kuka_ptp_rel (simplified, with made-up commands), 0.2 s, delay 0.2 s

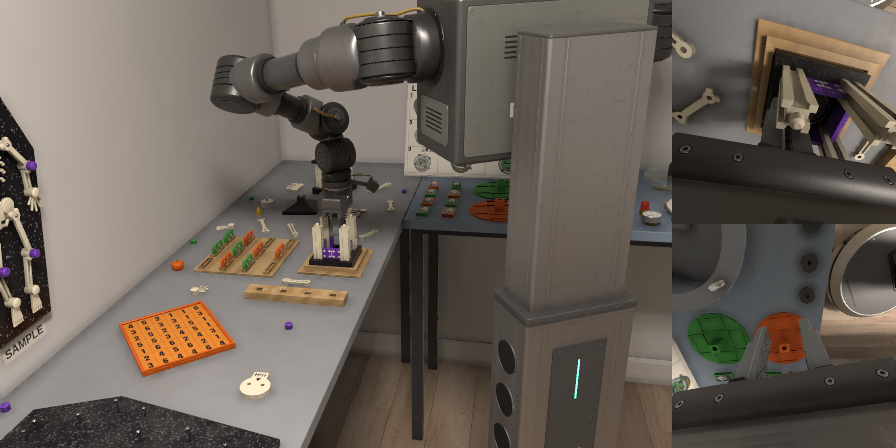R joints 101 48 -118 114 -69 -1 81, 463 -340 189, 0 1 -100, -95 30 0, 34. L joints 77 39 -115 115 -63 -22 42, 395 271 48, 0 1 -100, -87 50 0, 5. Torso joints 833. Base. Camera -998 624 655, 90 -22 -37, -26 -96 -5

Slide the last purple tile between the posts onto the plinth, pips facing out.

R: PTP_REL {A1 0.01, A2 0.03, A3 0.00, A4 0.06, A5 0.00, A6 -0.02, A7 0.02}
L: PTP_REL {A1 0.00, A2 0.00, A3 0.00, A4 0.06, A5 -0.02, A6 -0.04, A7 0.05}
L: GRIP(20.2)
